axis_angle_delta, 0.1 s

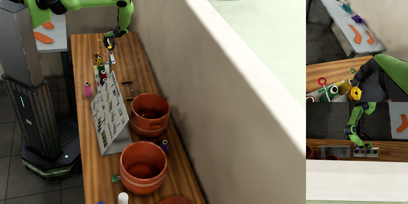R 358 -295 288, 3 2 -100, 21 98 3, 29, tips 14 23 125, 24 66 125, 6 67 126, -10 43 55. Camera -954 -1207 1316, 67 28 -69, 47 -88 9

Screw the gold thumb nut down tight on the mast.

position: 0.0 -0.1 0.1; rotation: -0.27 0.09 0.96 6.0; gripper: 3.9; thumb: 0.1 -0.4 0.0; index: 0.0 0.7 0.0; middle: 0.0 0.7 0.0; ring: 0.0 -0.1 0.5
